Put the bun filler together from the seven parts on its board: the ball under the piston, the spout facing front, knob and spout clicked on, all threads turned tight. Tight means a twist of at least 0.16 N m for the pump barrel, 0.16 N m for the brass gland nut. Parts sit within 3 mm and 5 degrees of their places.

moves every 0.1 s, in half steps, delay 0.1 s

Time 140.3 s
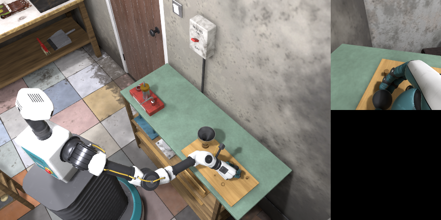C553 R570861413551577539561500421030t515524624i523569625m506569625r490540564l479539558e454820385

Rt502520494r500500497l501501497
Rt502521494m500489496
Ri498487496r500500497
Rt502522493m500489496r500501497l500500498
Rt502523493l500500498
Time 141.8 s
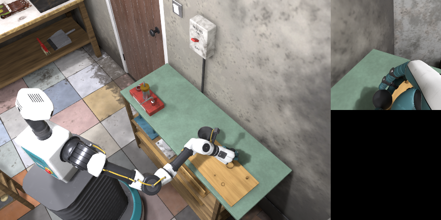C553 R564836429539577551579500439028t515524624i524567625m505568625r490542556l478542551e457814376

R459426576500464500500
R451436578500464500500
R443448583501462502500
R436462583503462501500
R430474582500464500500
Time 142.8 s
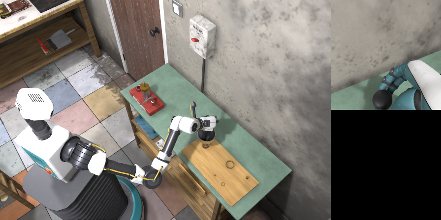C553 R533818471500577564600502498028t515524624i524567625m505567625r490543556l478542551e457815385

R422494580502466499500
R419496579500466500500
R418492577501466502500
R417492576501466502500
R416490574500466500500
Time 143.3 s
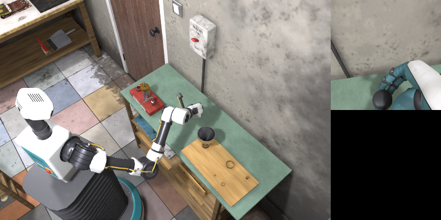C553 R512818491481576562596502527028t515524624i524567625m505567625r490543556l478542551e452822400

R413488573500466500500
R413484569501466502500
R412482567501466502500
R409482566500466500500
R409482566500466500500
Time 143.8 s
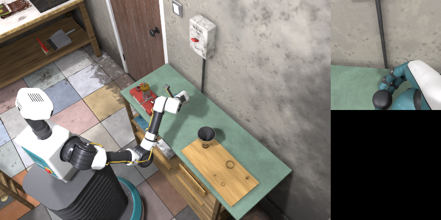C553 R490815510463576554584502554028t515524624i524567625m505567625r490543556l478542551e444825418

R409482566501466502500
R408480565501466502500
R407480566502466499500
R408480565502466499500
R408480567500466500500
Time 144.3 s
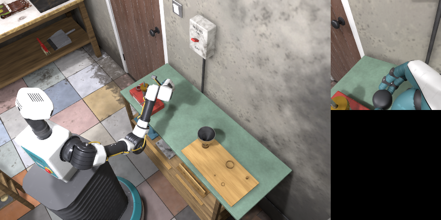C553 R467812526449576541564502577028t515524624i524567625m505567625r490543556l478542551e434822436

R409480566500466500500
R409482566501468502500
R421490555501472502500
R445504536500480500500
R469512519
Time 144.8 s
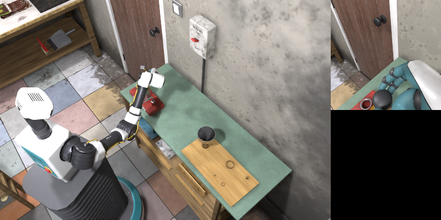C553 R446809542439575525541502591028t515524624i524567625m505567625r490543556l478542551e424814452

R488508507502496499500
hold
hold
hold
R492504495499502498500
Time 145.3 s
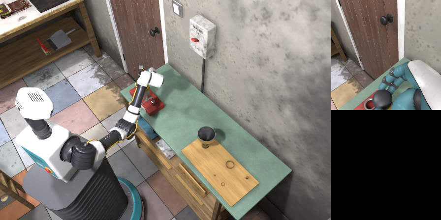C553 R444811543438575524538502592028t515524624i524567625m505567625r490543556l478542551e422813453

R490512492498502497500
R491518494498500497500
R493520497
R497520499
R497520499
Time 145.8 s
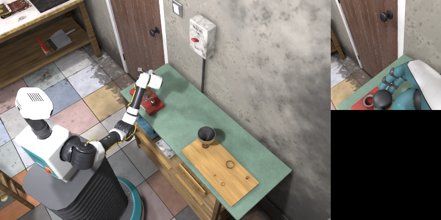C553 R443815542440576523538502592028t515524624i524567625m505567625r490543556l478542551e420816452

R497520499
R496524498i497485496m501489496
R497522499
hold
R496506500t499527491i497483495m500491497
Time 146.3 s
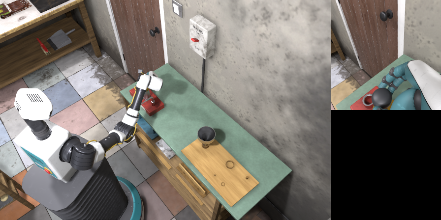C553 R443817542440576524538501592026t518525624i525569625m506565624r490543556l478542551e420817451

R496494500
R497492502497500499500
hold
hold
R495494499
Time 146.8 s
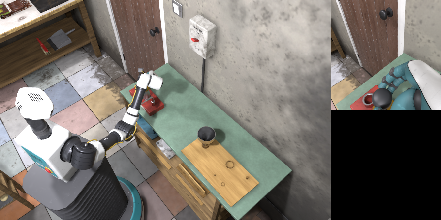C553 R443816542440576523538503592027t517525624i525568626m506566625r490543556l478542551e420816452

hold
Rt500514497i498491498m500495498
Rt501500500i500499500m500499500
Rt500498500i500502500m500502500
Rt500496500i500504500m500504500
Rt499491500i500510500m500512500r500499502l500499501
Rt499489500i499510500m500514500r500497503l501497503
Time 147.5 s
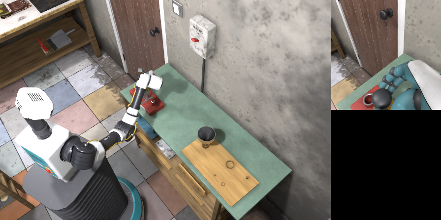C553 R443816542440576523538503592032t517522624i525571626m506568625r490543556l478542551e420816452

Rt499493500i499506500m500510500r500498506l500498505
Rt499498500m500503500r500499504
Rr500500503l500500502
Rr500500502l501500502
Rm500499500r500500502
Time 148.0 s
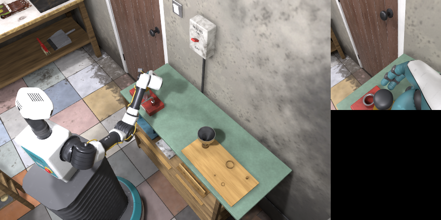C553 R443816542440576523538502592051t515514624i524580626m506580625r490540562l478539556e420816452

Rr500500502
R504488495r500500502l500500502
R517472490r500500502
R528456488r500500502l500500502
R529454487
R522464489
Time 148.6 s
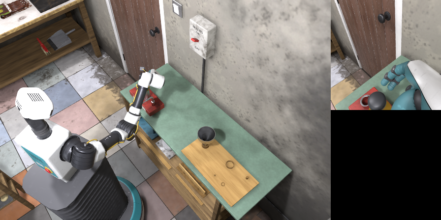C553 R447811541440577523538502592050t515514624i524580626m506580625r490540566l478539559e423814452

R510480494
hold
hold
hold
hold
R505506478503510501500t500499500i500501500m500501500
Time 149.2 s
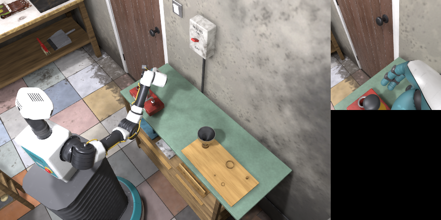C553 R449808540440577523538502592050t515514624i524580626m506580625r490540566l479539560e426812452

R517516455503520501500
R528528427505530501500
R536530413507534500500
R539538406508538502500
R539538406507538503500
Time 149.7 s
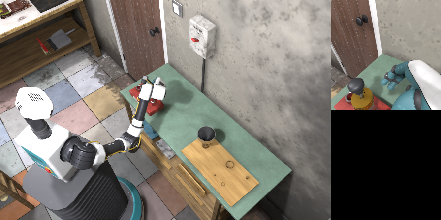C553 R456814525446575539558499582052t515513624i524580626m506580625r490540566l479539560e427825439

R539538409507538503500
R539536409507540500500
R540536411507538500500
R542538411505538501500
R544536415507538503500
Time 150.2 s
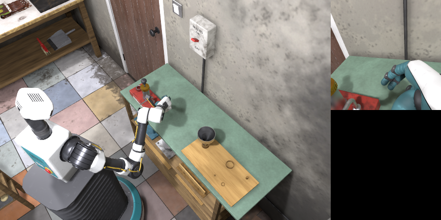C553 R468824503463571560582495557052t515513624i524580626m506580625r490540566l479539560e429839408

R544536415508540502500
R547536416508540502500
R548538417507540500500
R552538420507540500500
R553536421507538500500
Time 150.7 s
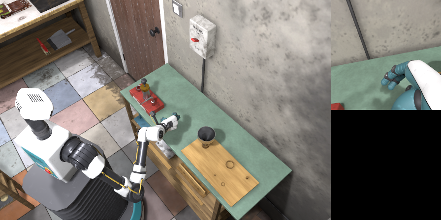C553 R481833482485566573597494525052t515513624i524580626m506580625r490540566l479539560e432838375

R554536423508538502500
R554538423508540502500
R554538423508542502500
R555538425508540502500
R555538425508540502500
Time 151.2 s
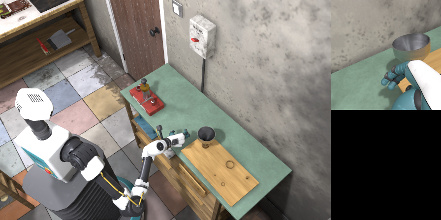C553 R496843462511561579599494491052t515513624i524580626m506580625r490540566l479539560e435826354

R555538425507540500500
R555536425507542500500
R557536428508542502500
R560530448508540502500
R562522472507538500500
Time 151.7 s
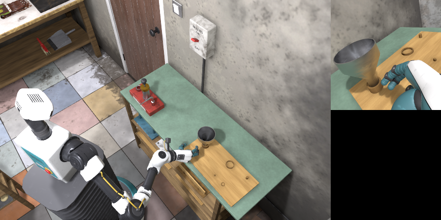C553 R511853442537556574590497457052t515513624i524580626m506580625r490540566l479539560e437820346

R557512501507532500500
R546504519504526500500
R524498521
R508496509500506500500
hold
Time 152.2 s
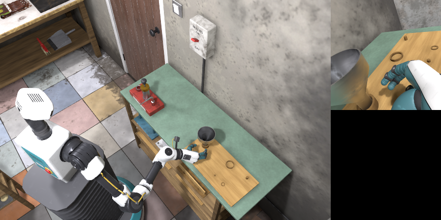C553 R523855443551553567580500439052t515513624i524580626m506580625r490540566l479539560e433832360

hold
hold
R508500516500498500500
R520502533
R526502543
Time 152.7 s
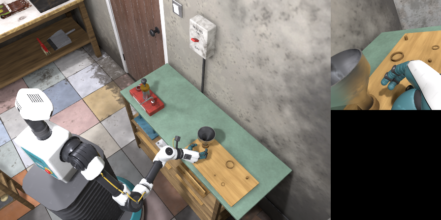C553 R525856444551553567580500439052t515513624i524580626m506580625r490540566l479539560e433833362

R527502540
R524502537
R520500530
R511498519
hold
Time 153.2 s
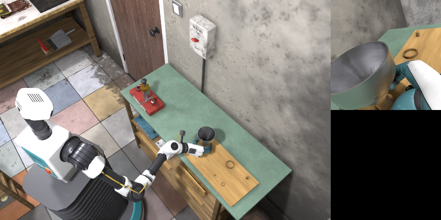C553 R531857453551553567580500440052t515513624i524580626m506580625r490540566l479539560e433837376

hold
hold
Rt500505500i500495500m500495500
hold
Rt500505500i500495500m500495500
Rt500504500i500494500m500495500
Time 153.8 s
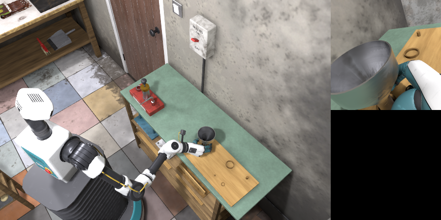C553 R531857454551553567580500440045t515516624i524577626m506577625r490540566l479539560e433838378

Rt500504500i500494500m500495500
Rt500504500i500494500m500495500
Rt500504500i500493500m500495500
Rt500504500i500493500m500495500
Rt500504500i500493500m500495500
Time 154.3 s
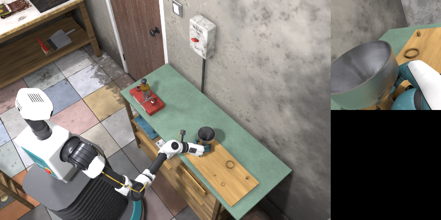C553 R531857454551553567580500440032t515522624i524568626m506570625r490540566l479539560e433838377

Rt500504500i500500499m500495500
Rt500504500i500501499m500499500
Rt500506498i499493498m500497498
Rt501518495i498486497m500491496r500501498l500500498
Rt502529489i497480494m500484493r500500497l501500497
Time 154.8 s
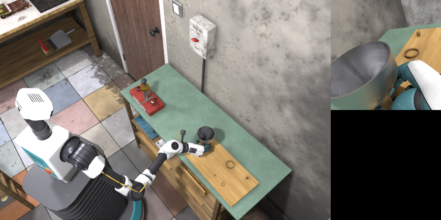C553 R532857453551553567580500439025t516526624i524566625m506567626r490540566l479539560e433838377

Rt503532488i497480493m499483493
Rm499484493r500500497l501501497
Rr500500497
Rl500500498
Rr500500497l500500498
R497492499
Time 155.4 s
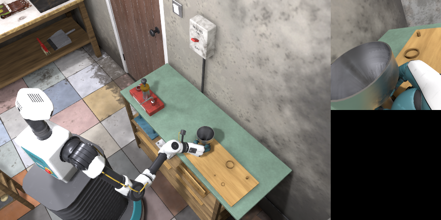C553 R532857453551553567580500439022t515527624i524563626m506565625r490540561l479540555e433838378

R497476499r500501497l500501498
R497452499
R497426499
R499410498t505532487r500501498l500501498
R499398498
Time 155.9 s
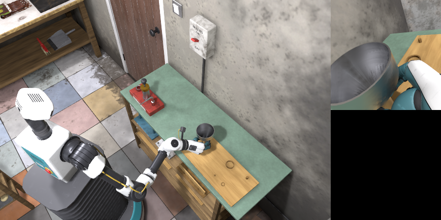C553 R531847453551553567580500439022t514527624i524562626m506565625r490541558l479541552e435836376

R499390498
R498386501r499502499
R498388501
R498386501
R497392499
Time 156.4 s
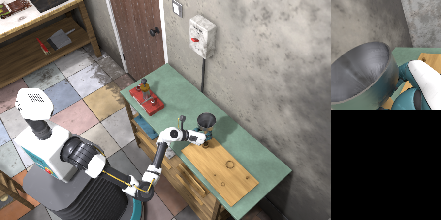C553 R532821453551553567580500439022t514527624i524562626m506565625r490543556l478541551e446825372

R497408499
R497434499
R498462501
hold
hold
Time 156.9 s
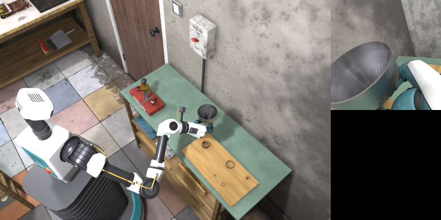C553 R532804453551553567580500440022t514527624i524562626m506565625r490543556l478541551e454816372

hold
R496496500
hold
Rt506532487 B502504501
B506511503
R495494503500500500500 B511520506
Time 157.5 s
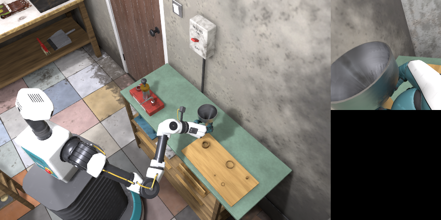C553 R532804454551553568580500440022t515527624i524563626m506564625r490543556l478541551e454816373

B515529509
B519537511
B522543512
B526550514
B528555516
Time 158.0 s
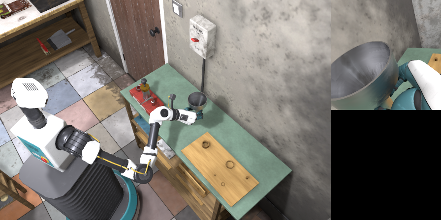C553 R518804477549553569582500442022t516527624i524563626m506564625r490543556l478541551e445817391

B531559517
B533563518
B534566519
B533566520
B534566520
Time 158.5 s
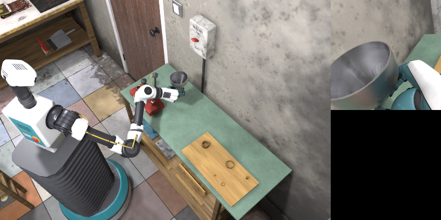C553 R494804517544553572585500448022t516527624i524563626m506564625r490543556l478541551e427816425

B533564519
B532562518
B529558517
B527554515
B525549514
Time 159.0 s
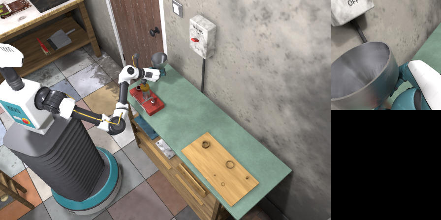C553 R467804556539553575588500453022t516527624i524563626m506564625r490543556l478541551e406816460

B522542512
B518534510
B514526508
B510518505
B505509503
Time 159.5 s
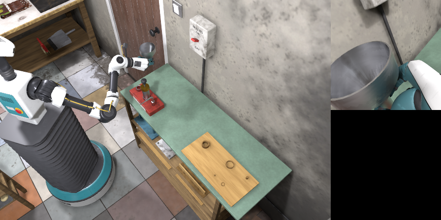C553 R450804578537553576590500457022t516527624i524563626m506564625r490543556l478541551e391815481

hold
hold
hold
hold
hold
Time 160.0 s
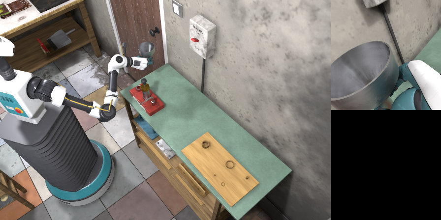C553 R449804579536553577590500457022t516527624i524563626m506564625r490543556l478541551e390816484

hold
hold
hold
R496498498
R484514489500508500500
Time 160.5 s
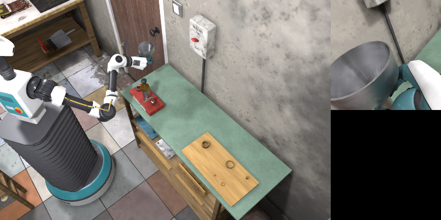C553 R449804579536553577590500457022t516527624i524563626m506564625r490543556l478541551e389816484

R469534479498516501500
R453558468498526504500
R444572461498532504500
R439580457498534504500
R436580457497534502500
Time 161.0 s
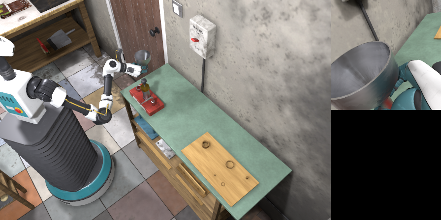C553 R440818572549555568580501441022t516527624i524563626m506564625r490543556l478541551e379828487

R438582456497536502500t503533487m500486494
R443580460497534502500
R458568469498524501500
R476550484498514501500
R490528492
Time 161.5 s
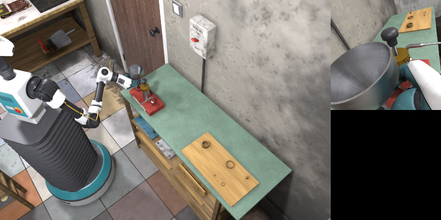C553 R428837562563557552563501422022t515527624i524563626m507565625r490543556l478541551e357844490

hold
hold
hold
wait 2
R497494502
Rt505533487m499485494
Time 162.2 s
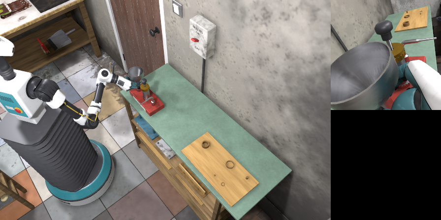C553 R427840561564558551562501421022t515527624i524563626m507565625r490543556l478541551e355845490

hold
hold
R499498498503500501500
R498504497506500499500
R497508495509500499500
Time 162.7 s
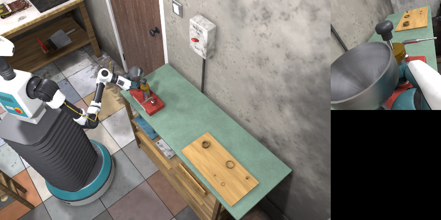C553 R427840562564558551562502421022t515527624i524563626m506565625r490543556l478541551e355845490

R497510495509500499500
R498506497506500499500
R499508498
R497508499
R497510499
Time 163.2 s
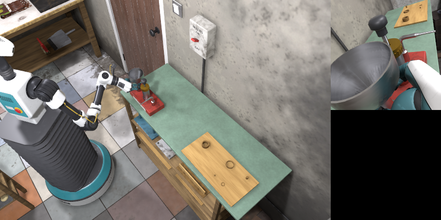C553 R427843561564554554562505421022t515527624i524563626m506565625r490543556l478541551e354845487

R497508499
R497510499t506532487
R498508501
R498508501
R498508501502500499500
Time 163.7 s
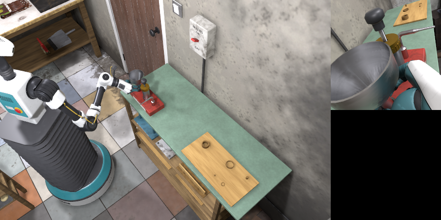C553 R427846561564555554561505421022t515527624i524563626m506565625r490543556l478541551e353845486

R497508499
R496508500
hold
hold
R498498501
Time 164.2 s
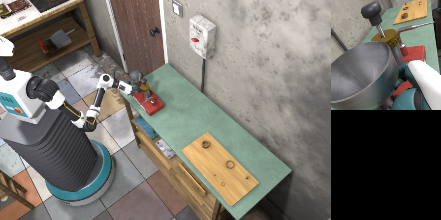C553 R427848561565554554561505421022t516527624i524563626m506565625r490543556l478541551e352846485

hold
hold
Rt503517495i498490497m499492497
Rt499500500i500499500m500499500
Rt500498500i500502500m500502500
Rt500496500i500504500m500504500
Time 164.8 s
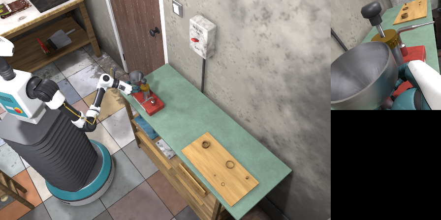C553 R427848561565554554562505421023t516526624i524563626m506565625r490543556l478541551e352846485

Rt500491500i500512500m500510500r500499502l500499501
R498498501t500485500i499518499m500516500r501496504l501498505
Rt500490500i500513499m500512500r500499505l500499504
Rt500496500m500506500r500499503l500499503
Rr500501505l500499504
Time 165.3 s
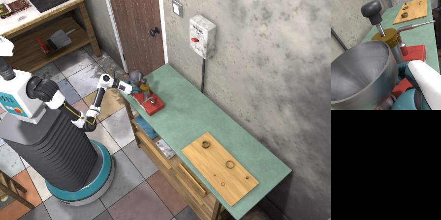C553 R427849561564554554562506421053t515512624i524580625m506580626r490540559l478540554e352846485

Ri500499500m500499500l501499504
Rl501500504
Rr500500502
hold
Rr500499501
R490496495r500499501
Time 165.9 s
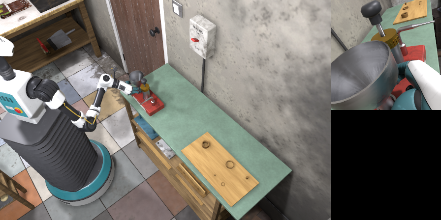C553 R427849561564554554562506421052t515513624i524580625m506580626r490541565l479539560e352846485

R475494482
R461492470
R452490463
R448484461
R444476457
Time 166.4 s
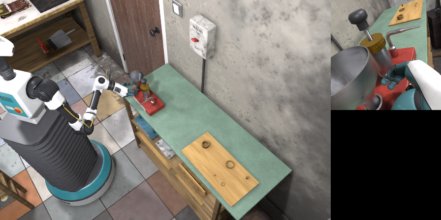C553 R420847555564554554562506421052t515513624i524580625m506580626r490540566l479539560e348847480

R444462457
R444446457
R452442463
R462450472
R476468484
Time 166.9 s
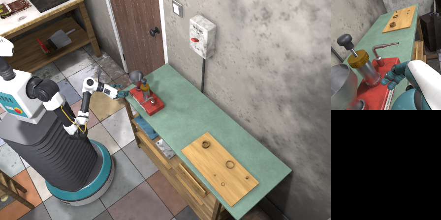C553 R406837545564554555562506421052t515513624i524580625m506580626r490540566l479539560e339848473

hold
hold
R498498501
hold
hold
